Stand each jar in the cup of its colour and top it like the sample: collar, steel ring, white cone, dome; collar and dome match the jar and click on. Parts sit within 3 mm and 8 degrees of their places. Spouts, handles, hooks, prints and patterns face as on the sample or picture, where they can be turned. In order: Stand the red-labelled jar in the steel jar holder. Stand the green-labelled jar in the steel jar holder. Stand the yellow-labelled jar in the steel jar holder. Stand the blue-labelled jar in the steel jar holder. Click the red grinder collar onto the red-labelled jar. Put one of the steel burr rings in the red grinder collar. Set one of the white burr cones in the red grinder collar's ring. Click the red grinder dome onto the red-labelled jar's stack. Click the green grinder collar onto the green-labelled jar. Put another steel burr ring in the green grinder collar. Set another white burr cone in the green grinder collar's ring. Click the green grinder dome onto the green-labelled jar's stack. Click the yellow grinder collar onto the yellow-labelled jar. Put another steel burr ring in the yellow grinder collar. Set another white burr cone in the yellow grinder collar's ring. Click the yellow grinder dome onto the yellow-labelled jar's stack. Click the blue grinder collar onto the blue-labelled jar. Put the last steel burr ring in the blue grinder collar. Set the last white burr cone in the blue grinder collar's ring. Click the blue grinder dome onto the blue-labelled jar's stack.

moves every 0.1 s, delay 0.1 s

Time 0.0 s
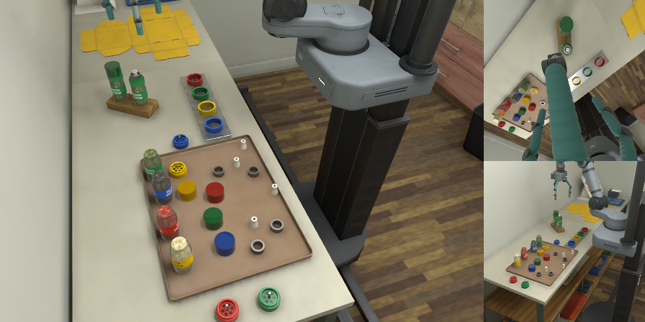C545 R434605486500600499469501595128e493527484

hold
B500505500
B500519500
B500534500
B500541499
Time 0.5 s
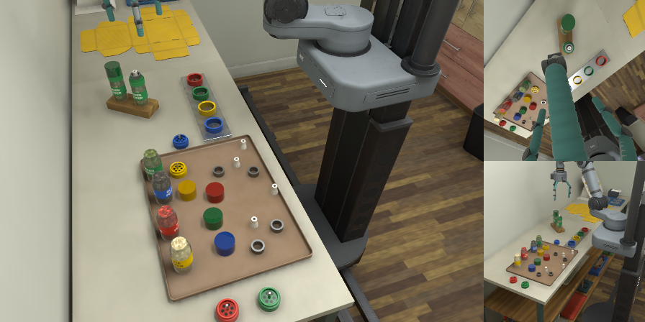C545 R436606482500600499469501595128e494527482

B500537499
B500524500
hold
hold
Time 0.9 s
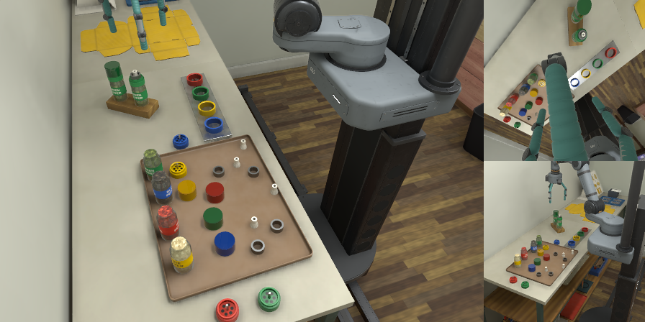C545 R441605467500600500469500595128e499527467

hold
hold
hold
hold
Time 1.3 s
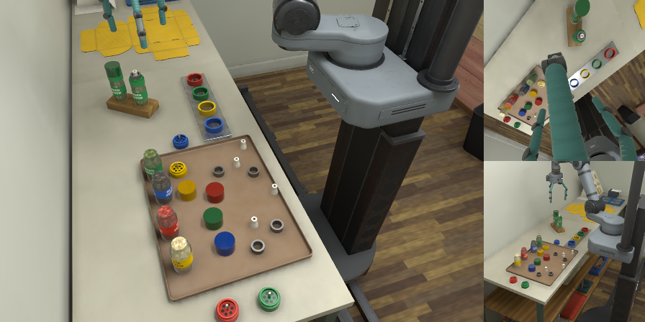C545 R440605469500600499469501595128e499527468

hold
R502505492500500500460
R504510480501500500460
R507515467501500500460
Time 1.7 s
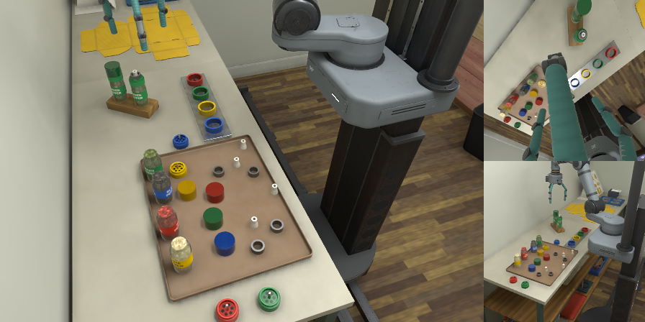C545 R441607467500600499469501595124e499527467

R508520459500500500460
R509522456500500500460
R510523455500500500460
R510523454500500500463
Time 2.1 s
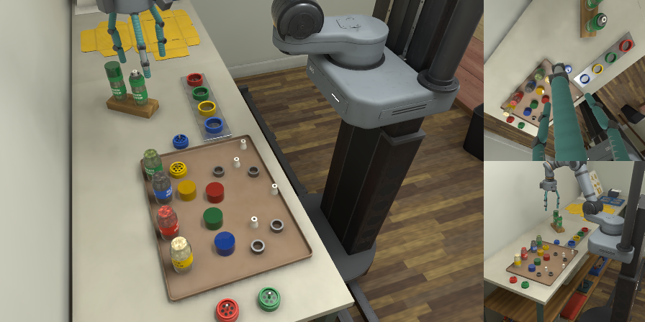C545 R444615449500600500470500595091e501526458

R509523454
R509523454
R510524454
R510523454
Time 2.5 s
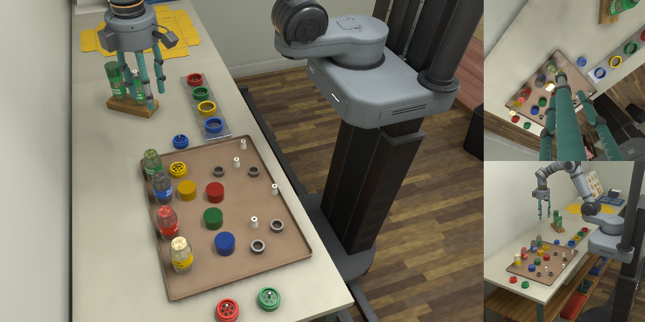C545 R449626429500600501470500595059e500528446

R510523454
R509524454
R509524454
R509524455499499501500
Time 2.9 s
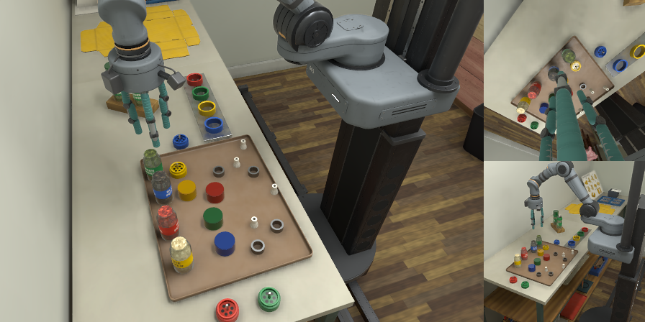C545 R453636409501600501470500595059e498532433

R509524455
R509526455
R509527457
R508527461
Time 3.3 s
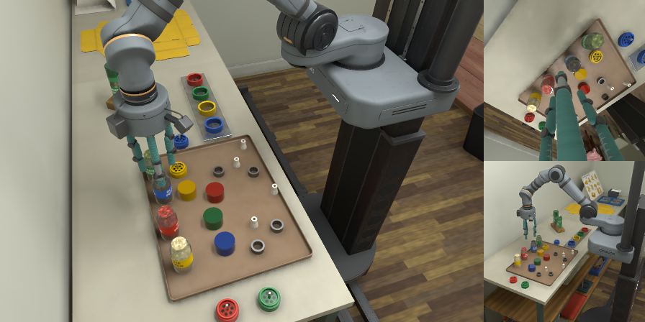C545 R457647390500600501469500595059e497538419

R507525467
R504521478
R502516488
R500508496
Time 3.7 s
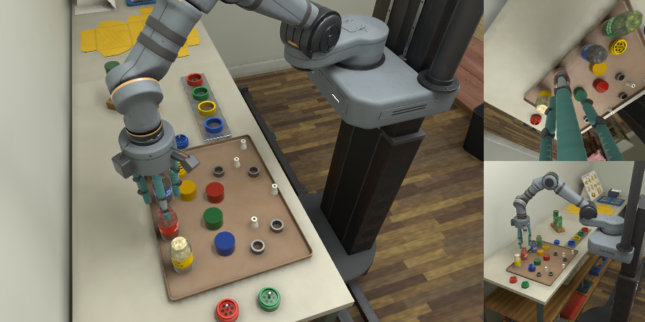C545 R460658378500600501469499595059e496547407

R500502499
hold
hold
hold
R500504501
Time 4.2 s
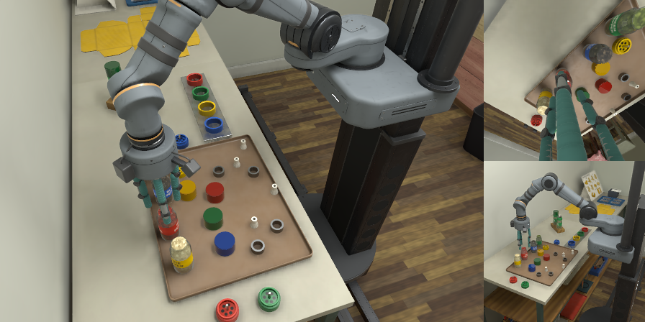C545 R460659377500600500469500595059e495548406

R500508501
R500513501
R500516500
R500518500
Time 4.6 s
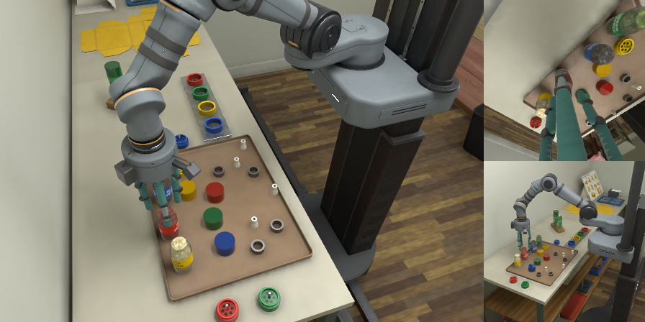C545 R460662377500600500469500595059e494550406

R500517500
R500513500
R500508499
hold
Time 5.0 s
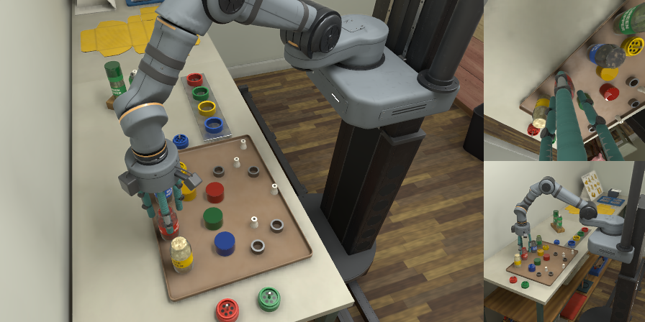C545 R460669377500600500469500595059e492554404

hold
hold
hold
R500500500500500500460
R500500500500500500460
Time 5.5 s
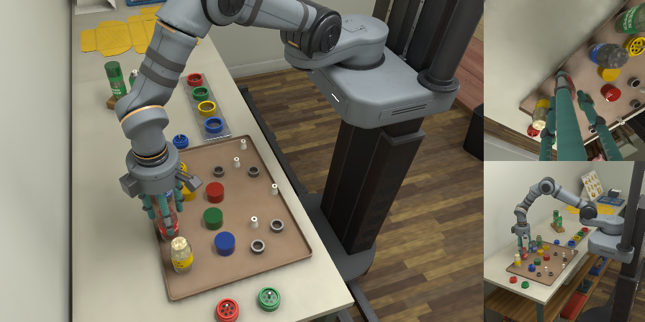C545 R460670377500600500469500595059e492554404

R500500500500500500460
R500500500500500500460
R500500500500500500460
R500500500500500500490
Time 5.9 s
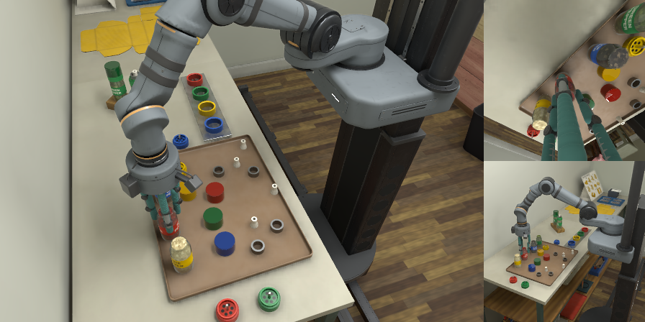C545 R460670377500600500469500595044e492554404

R500496500500500500490
R500488500500500500490
R500476502
R500464505500499500500
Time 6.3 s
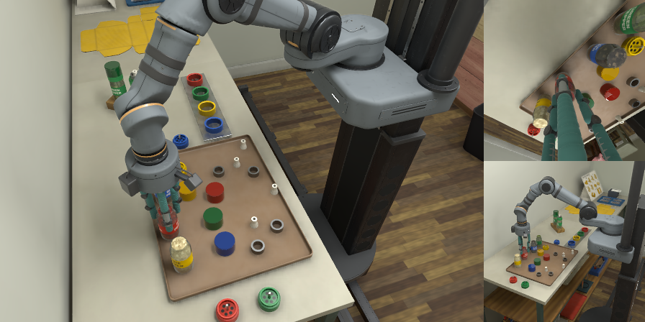C545 R460668377500600500469500595044e493553404

R500457513
R500454523501499499500
R500458534501498499500
R501467544
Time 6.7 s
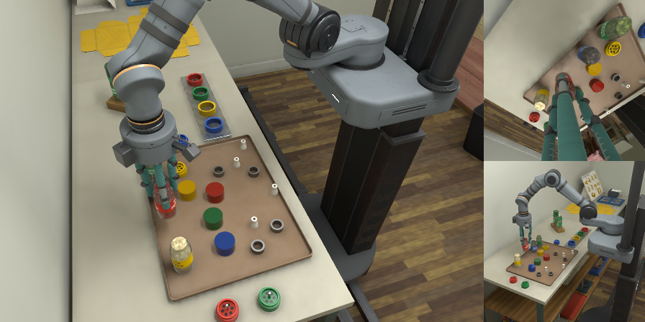C545 R460650382499600500468500595044e498541412

R501477551500499499500
R500484555500498499500
R500492557501498499500
R501497558501498499500
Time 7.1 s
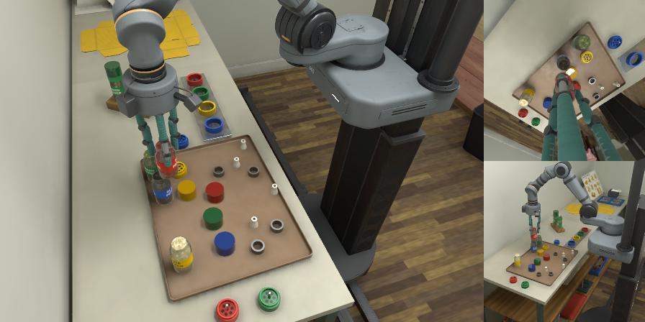C545 R460639403499600499465501594044e502531428

R501501557
R501503556501499500500
R501504557501498500500
R501504556
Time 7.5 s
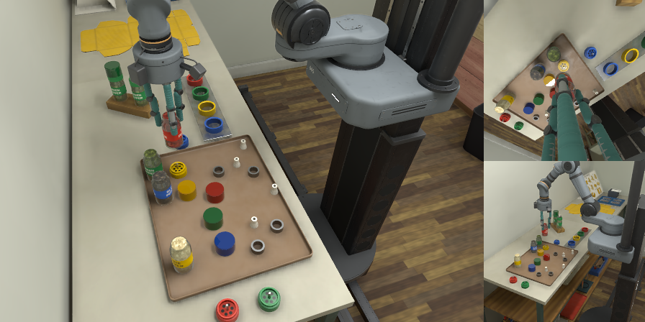C545 R460639427500600500463500593044e503527443

R500504557500499499500
R500504557500498499500
R500504557
R501504556501499500500
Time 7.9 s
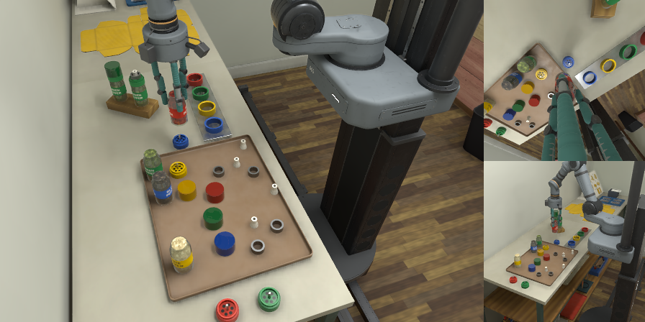C545 R460641452500600499460501592044e502526458

R502504556501498500500
R501504556
R500504557500498500500
R500504556
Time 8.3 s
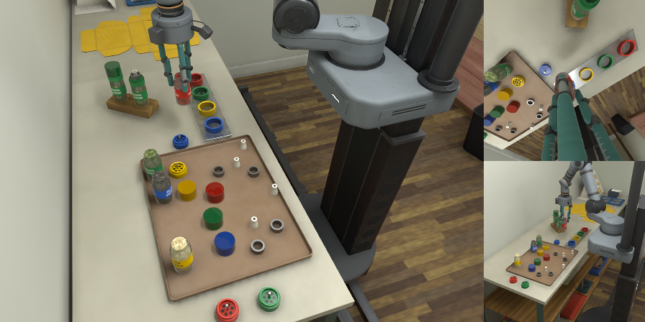C545 R460643476500600500458500591044e501526473

R501504556501499500500
R501505556501498500500
R501506556
R500508556500499500500
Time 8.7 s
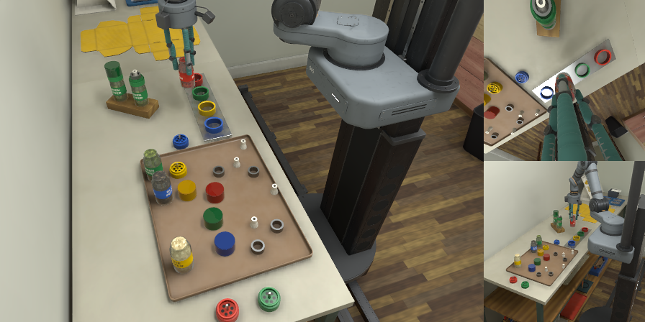C545 R460645501501600500455501590044e499529488

R500510555501498501500
R500514554501498501500
R501518550
R500524544501499500500
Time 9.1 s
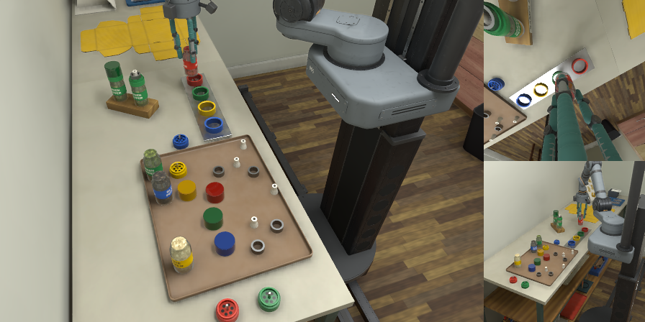C545 R460650525500600499453501588044e497535505

R500525531
R500522516501499501500
R499514505
R500506500
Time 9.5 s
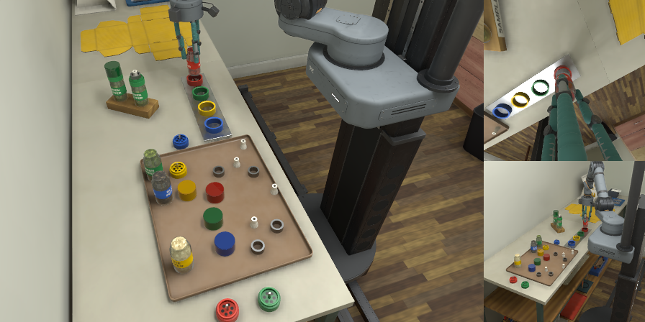C545 R460660539500600500452500588044e494544516

R500501499500500500500
hold
hold
hold
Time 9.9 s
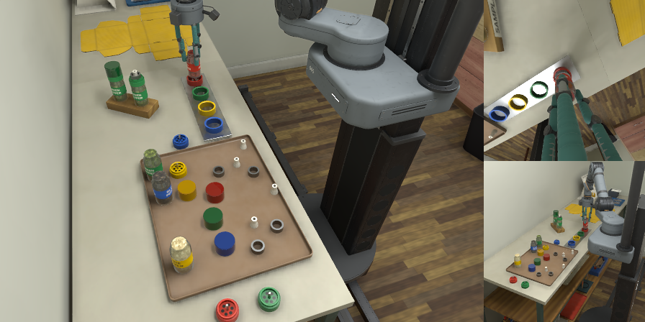C545 R460662539500600500452500588044e494545516

R499503499
R499507499
R499509499
R499509499
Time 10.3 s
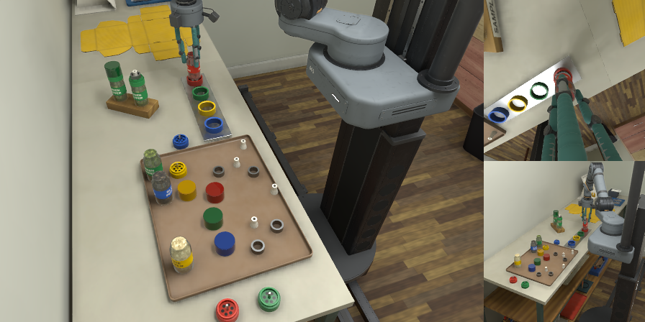C545 R460664539500600500452500588044e492546517

R500510500
R500510500
R500508500
R500506500
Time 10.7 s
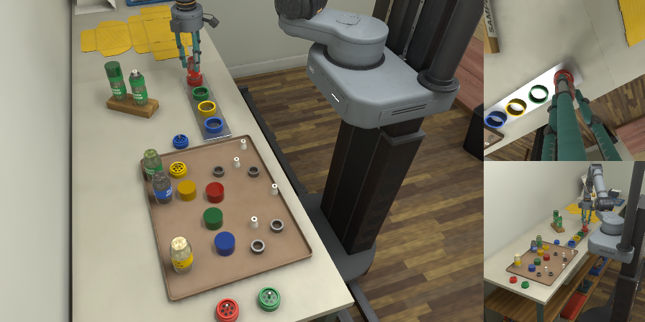C545 R460669539500600500452500588044e491549518

R500503500
hold
hold
R501502500500500499515
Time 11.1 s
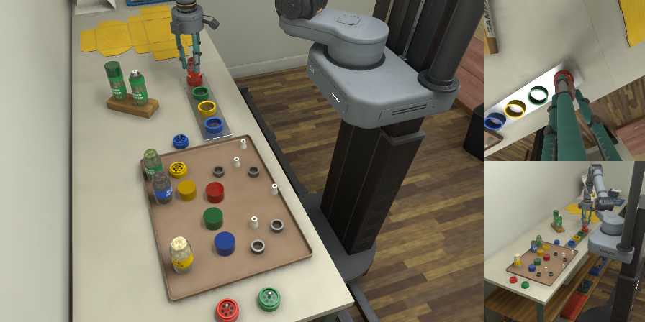C545 R460669539499600500452499588044e491549518

hold
hold
hold
hold
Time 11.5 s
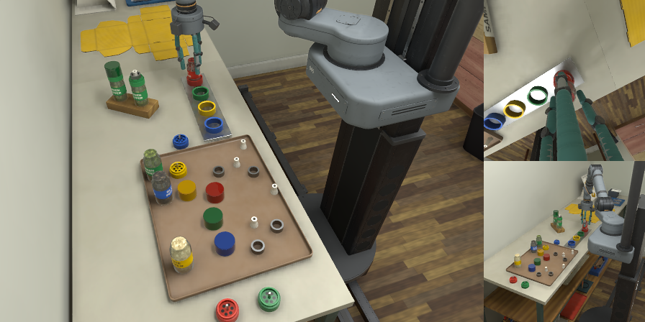C545 R460669539500600500452500588059e490550518

hold
R500494500
R500483500
R500469499
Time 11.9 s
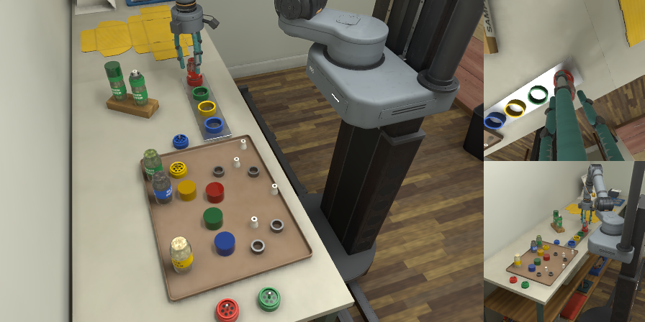C545 R460668539500600500452500588059e491549518

R500456498
R499452490
R496455477
R494468462
